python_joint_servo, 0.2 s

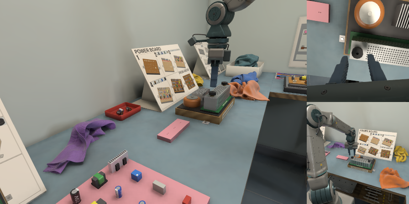R joints -38 18 -40 113 15 54 156, 494 29 945, 1 1 -100, 25 -97 0, 36. Torso joints 442. Base. Camera 309 660 1105, 56 -76 -35, -81 -58 -4
arm.servo_j([-0.658, 0.321, -0.704, 1.967, 0.263, 0.937, 2.717])
arm.gripper.move(0.036)
torso.move(0.442)
base.move(0.000, 0.000, 0.000)

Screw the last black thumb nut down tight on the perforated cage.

arm.servo_j([-0.602, 0.257, -0.644, 1.929, 0.180, 1.011, 2.362])
